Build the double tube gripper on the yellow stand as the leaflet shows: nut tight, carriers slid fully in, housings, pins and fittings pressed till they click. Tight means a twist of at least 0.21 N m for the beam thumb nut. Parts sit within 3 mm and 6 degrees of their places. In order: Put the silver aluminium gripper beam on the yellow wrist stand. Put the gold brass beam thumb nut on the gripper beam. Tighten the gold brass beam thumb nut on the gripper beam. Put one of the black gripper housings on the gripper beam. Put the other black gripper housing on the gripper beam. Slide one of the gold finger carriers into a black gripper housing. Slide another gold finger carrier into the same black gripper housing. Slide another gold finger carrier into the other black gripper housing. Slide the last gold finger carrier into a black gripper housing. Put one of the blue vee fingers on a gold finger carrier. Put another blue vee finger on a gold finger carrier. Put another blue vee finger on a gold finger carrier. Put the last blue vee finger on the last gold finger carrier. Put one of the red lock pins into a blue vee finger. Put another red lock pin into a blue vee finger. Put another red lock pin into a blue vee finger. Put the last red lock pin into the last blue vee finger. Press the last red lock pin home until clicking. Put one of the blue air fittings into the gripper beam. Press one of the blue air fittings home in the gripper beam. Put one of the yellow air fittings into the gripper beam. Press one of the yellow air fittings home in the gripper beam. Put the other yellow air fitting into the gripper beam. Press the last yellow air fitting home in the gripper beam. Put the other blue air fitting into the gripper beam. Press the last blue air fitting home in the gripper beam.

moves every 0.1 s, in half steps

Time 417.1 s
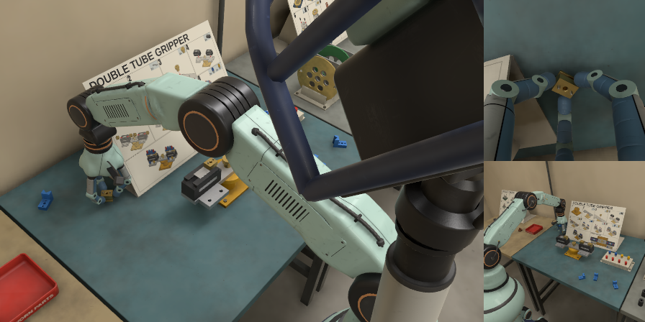C543 R438713443500600500401500488025t500480647i518511647m483510647e503614398

Rt500505500i496497500m505497500
Rt500501500i499500500m502499499
Rt500503498i495498497m506497496
Rt500506496i490496495m510494494
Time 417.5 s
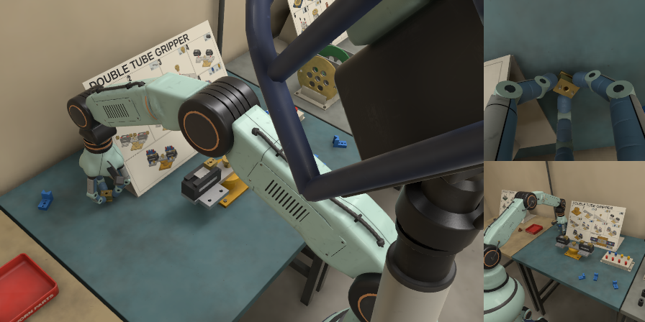C543 R438713443500600500401500488021t500482647i518510647m484509647e503614398

Rt500508496i488494494m512493494
hold
Rm511496495
hold
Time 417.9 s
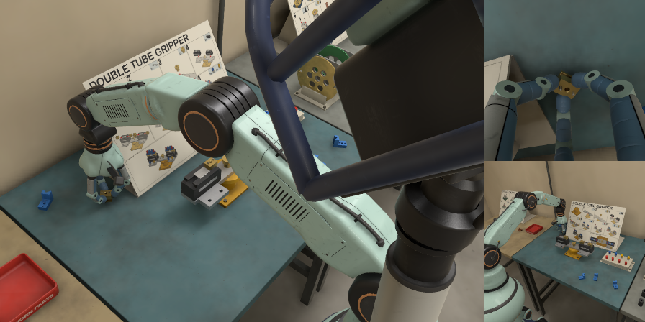C543 R438713443500600500401500488018t500484646i517509646m485507646e503614398

Rm512496495
R500498500i488495495
R500490500
R501480497500502500500
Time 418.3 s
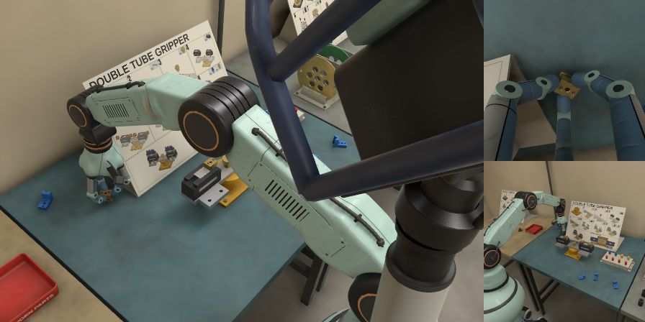C543 R438713443500600500401500488018t500485645i517508646m485508646e503614398

R511468482500520500500
R524460463500540500500
R539452452500564500500t500505498i488496494m512497494
R552452452500582500500
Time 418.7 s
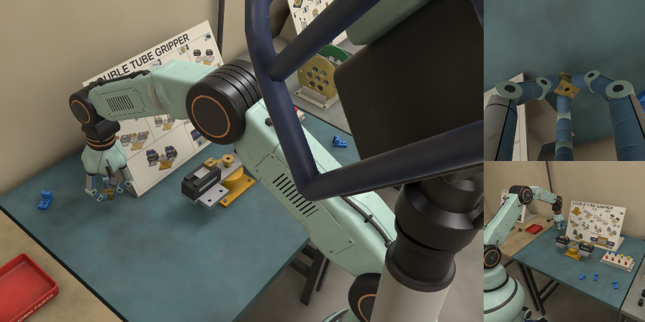C543 R441705438500600500400500509018t500485645i517508646m485508647e507601393

R557454456500590500500
R559458460499594498500
R559460467499596498500
R560462470499598498500
